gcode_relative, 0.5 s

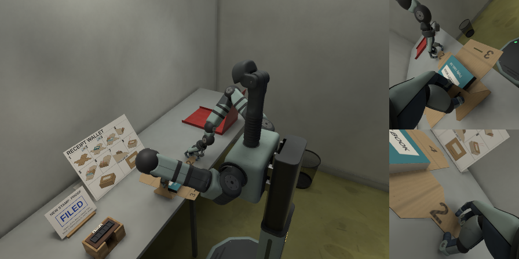R 462 -203 -1, 2 -1 -100, 100 6 2, 28, tips 13 13 91, 13 69 92, 5 38 53, -8 37 47. L 442 107 69, -2 15 -99, -10 98 15, 1, tips 13 -29 103, 18 -42 104, 3 -43 105, -11 -44 103. Base. Camera -199 867 1061, 43 -71 -56, -87 -50 -3

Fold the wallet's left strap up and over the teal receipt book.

T1 G91 G1 X0.0 Y0.0 Z0.0 A0.0 B0.0 C0.0 S13.1
T2 G91 G1 X-0.5 Y13.0 Z12.5 A-4.4 B-0.6 C0.3 S24.6
T2 M100 (thumb) 0.4 12.8 1.3
T2 M100 (index) 0.1 -14.9 1.1
T2 M100 (middle) 0.0 -14.6 1.1
T2 M100 (ring) 0.9 -10.1 -0.9
